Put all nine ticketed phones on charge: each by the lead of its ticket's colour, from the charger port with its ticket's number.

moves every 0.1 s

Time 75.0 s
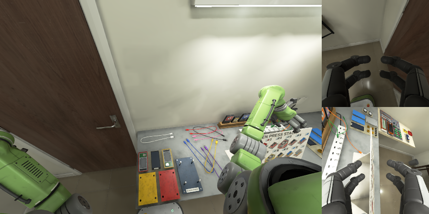C543 R677621341569568474514453413056t519463647i518534647m482534647r482466647e589607301 L342618287436577506510500600020t518518631i518482630m482482630r482518630e428623250

Rt500501500i500498500m500498500r500502500
R499504499t500503500i500496500m500496500r500504500
R498511499t500508501i500497501m500497501r500503501
R498520497t500511500
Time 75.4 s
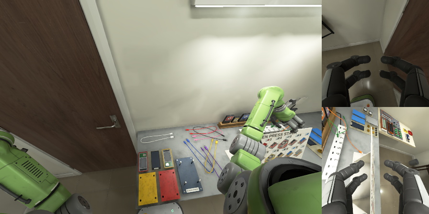C543 R677623341569568474514453413043t519469647i518527647m482528647r482472647e589608300 L342618287436577506510500600020t518518631i518482630m482482630r482518630e428623250

R498527494t500505500i500495500m500495500r500505500
R498529492t500504499i500494499m500494499r500506499
R499526490t500510497i500485495m500485495r500515495
R500521491t500501500i500499500m500499500r500501500
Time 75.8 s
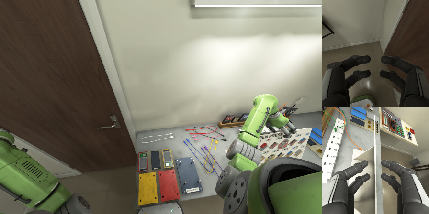C543 R676634338569568474514453413025t519478646i518519645m482519645r482481645e587615297 L342618287436577506510500600020t518518631i518482630m482482630r482518630e428623250

R500515492t500499501i500504501m500504501r500496501
R500507495
Ri500504501m500504501r500496501
hold
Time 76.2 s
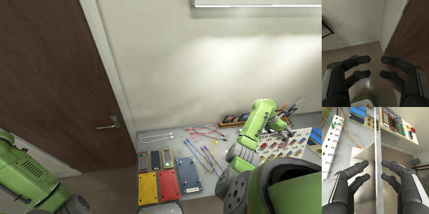C543 R677639336569568474514453413029t519477647i518523646m482523646r482477646e586617295 L342618287436577506510500600020t518518631i518482630m482482630r482518630e428623250

Rt500501500i500500501m500500501r500500501
Rt500505500i500496500m500496500r500504500
Ri500495500m500495500r500505500
Rt500505500i500494500m500494500r500506500
Rt500505500i500495500m500495500r500505500
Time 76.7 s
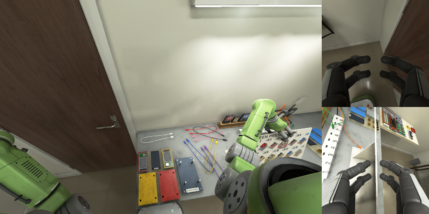C543 R677639336569568474514453413019t519483647i518517647m482518647r482482647e586617295 L342618287436577506510500600020t518518631i518482630m482482630r482518630e428623250

Rt500505500i500495500m500495500r500505500
Rt500505500i500495500m500495500r500505500
Rt500505500i500495500m500495500r500505500
Rt500505500i500495500m500495500r500505500
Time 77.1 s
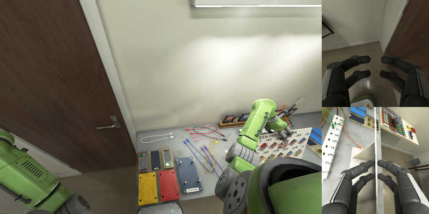C543 R677639336569568474514453413006t519489647i518512647m482512647r482488647e586617295 L342618287436577506510500600020t518518631i518482630m482482630r482518630e428623250

Rt500505500i500495500m500495500r500505500
Rt500505500i500494500m500494500r500505500
Rt500504500i500500499m500499500r500506500
Rt500508496i500487494m500487494r500512494
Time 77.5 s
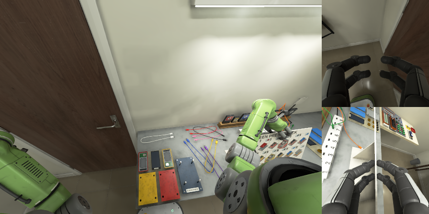C543 R677638337569568474514453413000t519494647i518510647m482510648r482493647e586617295 L343618287436577506510500600020t518518631i518482630m482482630r482518630e428623250

Rt500519488i500470482m500471482r500527483
Rt500528479i500458468m500458467r500538469
Rt500529480i500458467m500458467r500539469
Rt500528481
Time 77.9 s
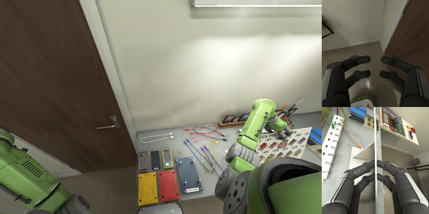C543 R677639336569568474514453413000t519496645i518508646m482507646r482495645e586617295 L342618287436577506510500600020t518518631i518482630m482482630r482518630e428623250

Ri500459469r500538470
hold
hold
hold
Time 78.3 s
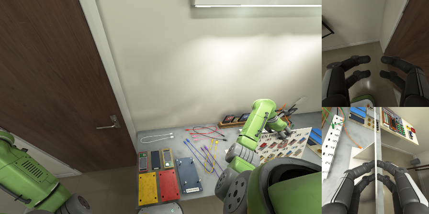C543 R677639336569568474514453413000t519496645i518508646m482507646r482495645e586617295 L342618287436577506510500600020t518518631i518482630m482482630r482518630e428623250

hold
hold
hold
hold
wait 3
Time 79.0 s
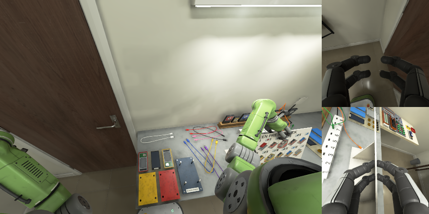C543 R677639336569568474514453413000t519496645i518508646m482507646r482495645e586617295 L342618287436577506510500600020t518518631i518482630m482482630r482518630e428623250

hold
Rt500515492i500476487m500477487r500522488
Rt500499500i500499500m500499500r500501500
Ri500501500m500501500r500499500
Rt500499500i500501500m500501500r500499500
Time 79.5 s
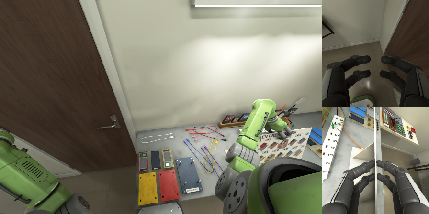C543 R677639336569568474514453413001t519493646i518510646m482509646r482493646e586617295 L342618287436577506510500600020t518518631i518482630m482482630r482518630e428623250

Rt500499499i500501499m500501499r500499499
Rt500498499i500502499m500502499r500499499
Rt500491500i500509500m500509500r500490500
Rt500486501i500513501m500512501r500484500
Rt500489501i500510501r500488501
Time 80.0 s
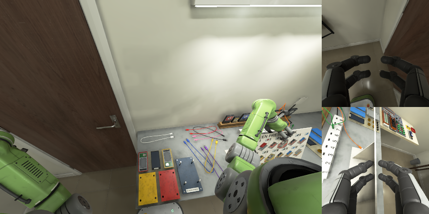C543 R677639336569568474514453413017t519484646i518517646m482517646r482484646e586617295 L342618287436577506510500600020t518518631i518482630m482482630r482518630e428623250

hold
hold
hold
R499496500
R499489503
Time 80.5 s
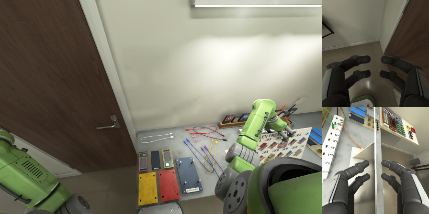C543 R677638337569568474514453413028t519479646i518522647m482522647r482478646e586617295 L342618287436577506510500600020t518518631i518482630m482482630r482518630e428623250

R498480507
R497472511
R500466510501500498500t500494500i500505500m500506500r500494500
R506464505501501494500t500488500i500511500m500511500r500489500
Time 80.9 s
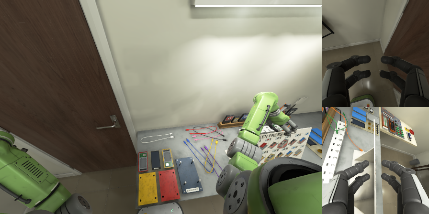C543 R676628341570567475513453413030t519477646i518523647m482523647r482477647e587611299 L342618287436577506510500600020t518518631i518482630m482482630r482518630e428623250

R508470500503500487500
R506479499505500478500
R503487498508499472500
R502488499509497470500
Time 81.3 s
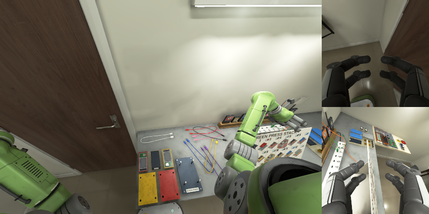C543 R679618341585548479501457410050t519467646i518533647m482533647r482468647e583617297 L342618287436576506510500600020t518518631i518482630m482482630r482518630e428623250

R503486499511494470500
R504483500512492471500
R507478501512490472500
R510470502512488473500
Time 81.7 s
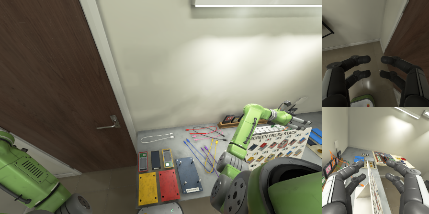C543 R682610342599513493496473404050t519467646i518533647m482533647r482467647e577629289 L343618287436577506510500600020t518518631i518482630m482482630r482518630e428623250

R512463503512485473500
R514456503511483474500
R516453503508480475500
R516454502505478477500
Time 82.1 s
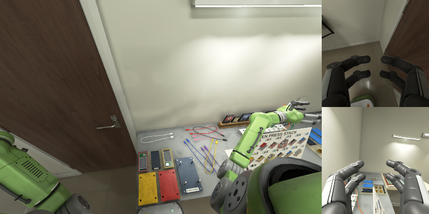C543 R688592345596477514512487402050t519467646i518533647m482533647r482467647e578633283 L343618287436577506510500600020t518518631i518482630m482482630r482518630e428623250

R515463500501475480500
R513472498496473485500
R509483495493476489500
R503492492493483494500
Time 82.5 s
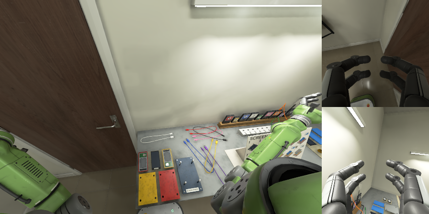C543 R693580346579459546540478411051t519467646i518533647m482533647r482467647e584630275 L342618287436577506510500600020t518518631i518482630m482482630r482518630e428623250

R499501492493488498500
R497504494493490500500
R497505495493491501500
R498508495492491503500
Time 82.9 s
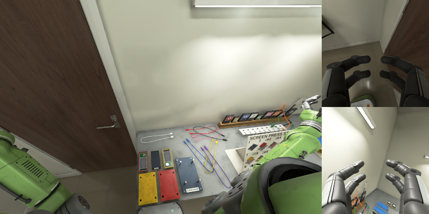C543 R692581345571464561553470421051t519467646i518533647m482533647r482467647e582619269 L343618287436577506510500600020t518518631i518482630m482482630r482518630e428623250

R495519493487490509500
R491530492482491515500
R489530493481495518500e485468489
R489524496483500517500e489492495
